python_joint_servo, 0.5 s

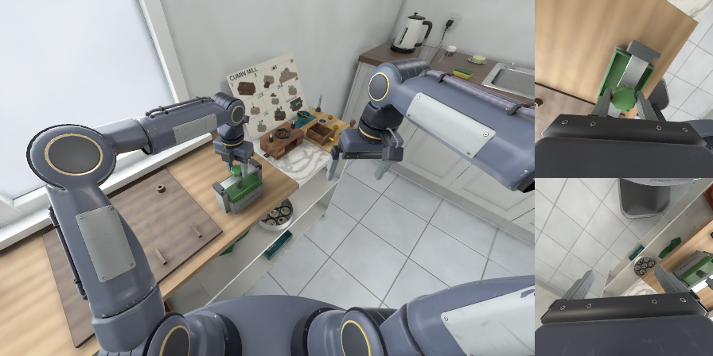R joints 0 4 16 94 -21 88 17, 386 -224 264, 0 0 -100, 0 100 0, 110. L joints 0 42 34 78 -40 80 -166, 520 85 142, 0 0 -100, -45 -89 1, 44. Torso joints 492. Base. Camera 50 -3 643, 66 -2 -76, -2 -100 0
right.servo_j([0.006, 0.078, 0.278, 1.634, -0.358, 1.533, 0.305])
right.gripper.move(0.110)
left.servo_j([0.003, 0.734, 0.601, 1.354, -0.700, 1.401, -2.897])
left.gripper.move(0.044)
torso.move(0.492)
base.move(0.000, 0.000, 0.000)

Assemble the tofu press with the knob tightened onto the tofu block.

right.servo_j([0.006, 0.077, 0.278, 1.635, -0.358, 1.532, 0.305])
left.servo_j([0.006, 0.737, 0.599, 1.349, -0.704, 1.402, -2.905])
left.gripper.move(0.065)
